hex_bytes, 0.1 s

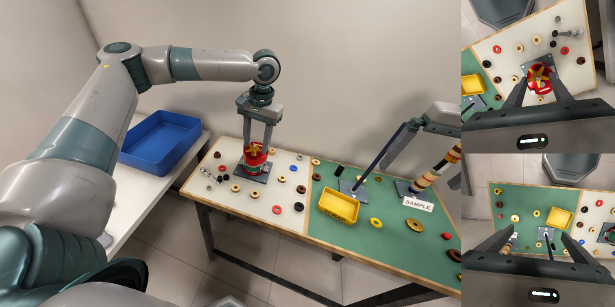R 455 326 283, 0 100 0, -90 0 44, 128. L 86 397 470, 0 100 0, -82 1 58, 59. Base. Camera 1318, 0 68 74, 100 0 0

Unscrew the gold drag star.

8008008008008008000007FA8118007FF7FE58A9D3800800800
